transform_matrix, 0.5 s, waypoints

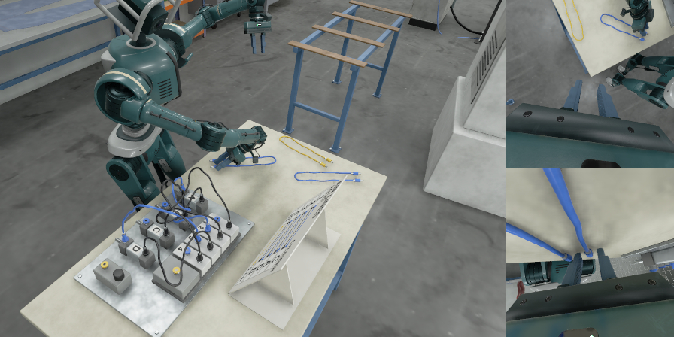R 324 -50 18, -69 -31 -65, 41 -91 0, 28. L 387 377 339, 19 -33 -92, -86 -51 1, 29. Base. Camera 644 -1180 1038, -11 74 -66, 98 21 6
right matrix: 0.593 0.410 -0.693 0.324 0.266 -0.912 -0.312 -0.050 -0.760 0.001 -0.650 0.018; gripper: 0.028
left matrix: 0.471 -0.861 0.190 0.387 -0.795 -0.508 -0.332 0.377 0.382 0.006 -0.924 0.339; gripper: 0.029
base: 0.000 0.000 0.000

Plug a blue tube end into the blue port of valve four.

right matrix: 0.594 0.409 -0.693 0.325 0.266 -0.912 -0.311 -0.050 -0.759 0.001 -0.651 0.018; gripper: 0.000
left matrix: 0.471 -0.861 0.190 0.387 -0.795 -0.508 -0.332 0.377 0.382 0.005 -0.924 0.339
